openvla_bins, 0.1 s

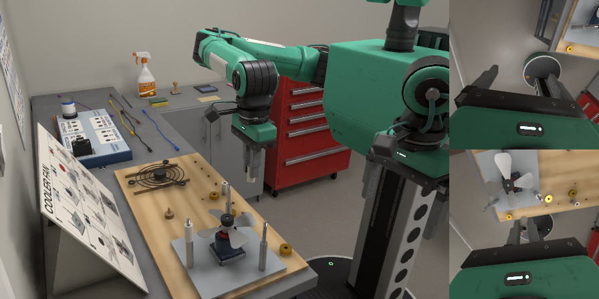R 60 45 793, 0 89 45, -45 -40 79, 17. L 282 98 576, 0 89 45, -45 -40 80, 110. Base. Camera 605, 1 -90 -44

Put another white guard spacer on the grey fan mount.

132 134 111 128 127 128 0 128 128 128 128 128 128 255 128 128 128
